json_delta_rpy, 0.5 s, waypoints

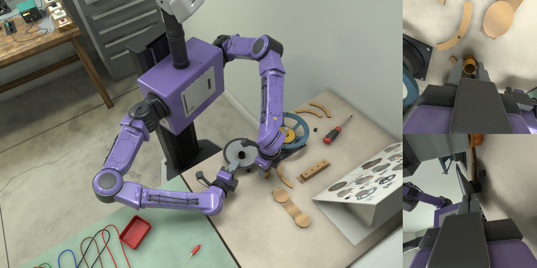R 410 -130 48, -20 94 -28, 6 -27 -96, 7. L 512 -79 42, 0 0 -100, 0 -100 0, 35. Base. Camera 743 -567 1000, -45 39 -80, 75 65 -10

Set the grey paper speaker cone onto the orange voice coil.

{"right": {"position": {"x": 0.1, "y": -0.1, "z": 5.7}, "rotation": {"roll": 0.2, "pitch": -0.4, "yaw": -0.1}, "grip": 0.04}, "left": {"position": {"x": 0.2, "y": 5.8, "z": 37.9}, "rotation": {"roll": -0.2, "pitch": 0.0, "yaw": 0.6}}}
